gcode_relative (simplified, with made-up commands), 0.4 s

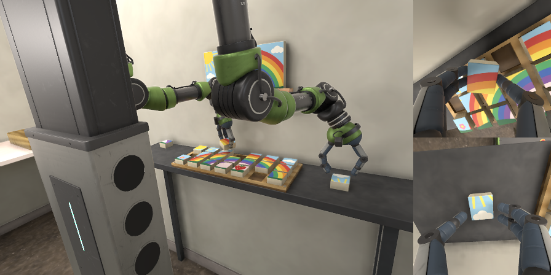R 439 -393 60, 0 0 -100, -2 100 0, 54, tips 0 -36 145, 12 35 147, -12 35 146. L 490 46 88, 27 10 -96, -56 -79 -24, 45, tips 0 31 145, 12 -31 147, -12 -31 147. Base. Camera -329 -454 408, 77 57 -29, 57 -82 -10

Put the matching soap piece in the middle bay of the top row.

T1 G91 G1 X0.0 Y0.0 Z0.0 A0.0 B0.0 C0.0 S53.8
T2 G91 G1 X2.0 Y-35.5 Z-10.1 A-4.9 B0.7 C24.0 S30.2
